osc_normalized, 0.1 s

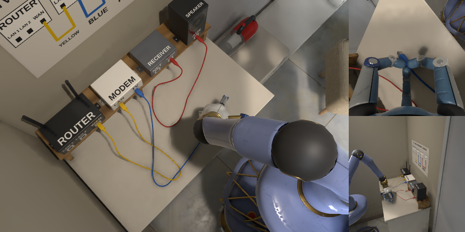R 438 -81 31, 2 -54 -84, -3 84 -54, 7, tips 0 -12 130, 10 5 130, -10 5 130. Camera 408 256 996, 15 -24 -96, -86 -51 -1

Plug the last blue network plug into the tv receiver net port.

[0.000, 0.000, 0.000, 0.000, 0.000, 0.000, 1.00, 0.000, 0.012, 0.002, -0.003, -0.008, -0.005, 0.008, 0.003, -0.006]
